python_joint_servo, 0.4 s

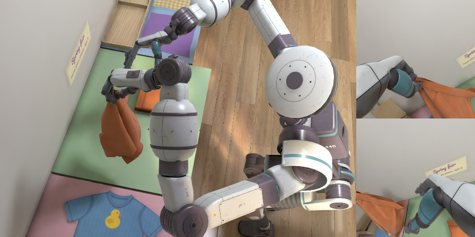R joints 137 60 -82 118 85 -45 99, 737 -74 1145, 4 86 -50, 98 -13 -15, 101, tips 22 -3 153, 29 118 157, 6 119 154. L joints 140 41 -58 106 56 -105 50, 759 174 1292, 32 15 -93, -94 -3 -33, 0, tips 34 -55 150, 30 -73 156, 7 -61 150. Torso joints 284. Base. Camera 481 874 2389, 5 -52 -85, -98 -19 6
right.servo_j([2.398, 1.052, -1.433, 2.052, 1.482, -0.781, 1.721])
right.gripper.move(0.101)
right.move_thumb(0.022, -0.003, 0.153)
right.move_index(0.029, 0.118, 0.157)
right.move_middle(0.006, 0.119, 0.154)
left.servo_j([2.446, 0.707, -1.021, 1.857, 0.975, -1.839, 0.867])
left.gripper.move(0.000)
left.move_thumb(0.034, -0.055, 0.150)
left.move_index(0.030, -0.073, 0.156)
left.move_middle(0.007, -0.061, 0.150)
torso.move(0.284)
base.move(0.000, 0.000, 0.000)

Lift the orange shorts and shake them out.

right.servo_j([2.334, 1.075, -1.437, 2.121, 1.299, -0.711, 2.032])
right.gripper.move(0.097)
right.move_thumb(0.022, 0.001, 0.153)
right.move_index(0.030, 0.125, 0.154)
right.move_middle(0.006, 0.114, 0.154)
left.servo_j([2.475, 0.680, -1.063, 1.808, 0.941, -1.853, 0.894])
left.move_thumb(0.025, -0.076, 0.141)
left.move_index(0.029, -0.050, 0.146)
